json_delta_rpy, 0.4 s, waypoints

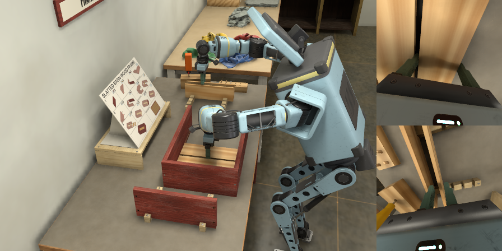R 669 -235 130, 0 -1 -100, -16 99 -1, 24. L 443 259 19, 1 -1 -100, 16 -99 1, 91. Base. Camera -59 1610 1117, 35 -76 -55, -92 -39 -3

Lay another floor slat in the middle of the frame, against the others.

{"right": {"position": {"x": -0.7, "y": 0.4, "z": -2.0}, "rotation": {"roll": 0.3, "pitch": -0.2, "yaw": -0.1}}, "left": {"position": {"x": -0.7, "y": 2.0, "z": 0.1}, "rotation": {"roll": 0.1, "pitch": 0.2, "yaw": -0.1}, "grip": 0.70}, "base": {"forward": 0.0, "left": -0.1, "turn_left": 0.0}}
